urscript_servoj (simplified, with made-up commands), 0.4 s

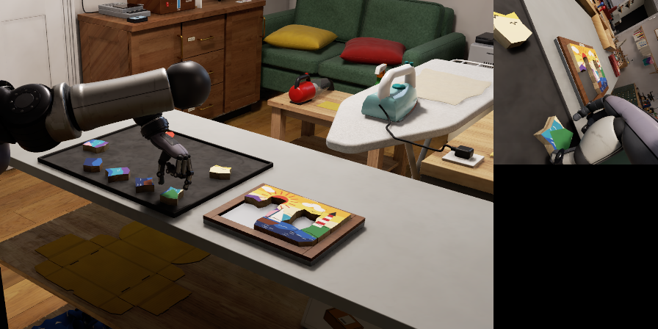R joints 124 65 40 122 -99 -105 145, 353 -310 888, -20 2 -98, -13 -99 0, 33, tips 12 8 105, 13 71 105, 6 36 62, -9 34 55. Torso joints 743. Base. Camera -913 -849 1522, 88 26 -39, 29 -96 3
servoj([2.1690, 1.1383, 0.7035, 2.1270, -1.7200, -1.8315, 2.5236])
rq_move(151)
set_thumb([0.012, 0.008, 0.105])
set_index([0.013, 0.071, 0.105])
set_middle([0.006, 0.036, 0.062])
set_ring([-0.009, 0.034, 0.055])
set_torso([0.743])
set_base([0.000, 0.000, 0.0000])

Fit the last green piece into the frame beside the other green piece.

servoj([2.1685, 1.1315, 0.6940, 2.1226, -1.7153, -1.8186, 2.5253])
rq_move(153)
set_base([0.000, 0.000, 0.0001])
